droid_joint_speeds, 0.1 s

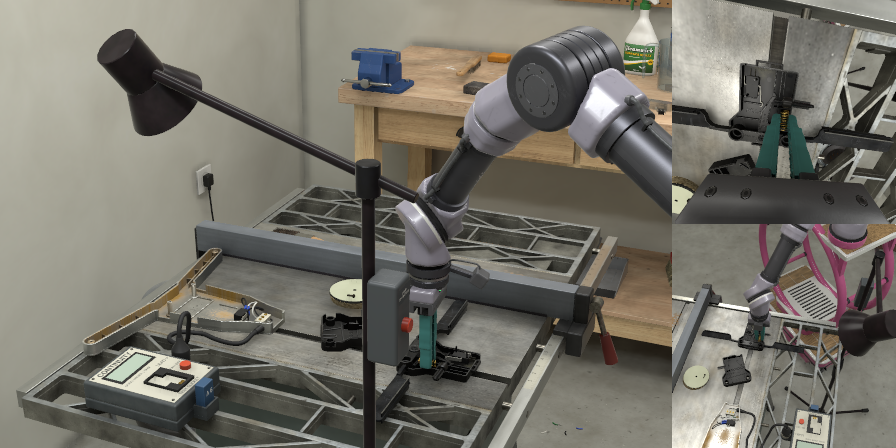R joints 66 53 -8 89 -1 45 -50, 419 -704 26, -1 0 -100, 66 75 0, 11. Camera 1037 623 877, -30 -87 -39, -94 34 -2

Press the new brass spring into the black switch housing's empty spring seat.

[0.00, 0.00, 0.00, 0.00, 0.00, 0.00, 0.00, 0.68]
